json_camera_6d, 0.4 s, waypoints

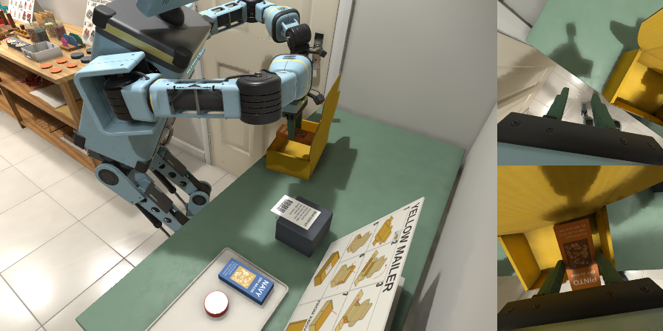R 155 -118 1054, 7 80 60, -45 56 -70, 57. L 212 -302 1247, 16 79 59, -24 62 -75, 42. Base. Camera 715, 0 -77 -64
{"right": {"position": [0.155, -0.118, 1.054], "rotation": [0.890, 0.217, -0.400, -0.450, 0.559, -0.697], "gripper": 0.057}, "left": {"position": [0.212, -0.302, 1.247], "rotation": [0.957, 0.019, -0.290, -0.239, 0.617, -0.750], "gripper": 0.042}, "base": [0.000, 0.000, 0.000]}

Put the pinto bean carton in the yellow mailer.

{"right": {"position": [0.160, -0.082, 1.074], "rotation": [0.890, 0.217, -0.401, -0.450, 0.559, -0.697], "gripper": 0.044}, "left": {"position": [0.212, -0.301, 1.247], "rotation": [0.957, 0.019, -0.290, -0.239, 0.617, -0.750], "gripper": 0.042}, "base": [0.000, 0.000, 0.000]}
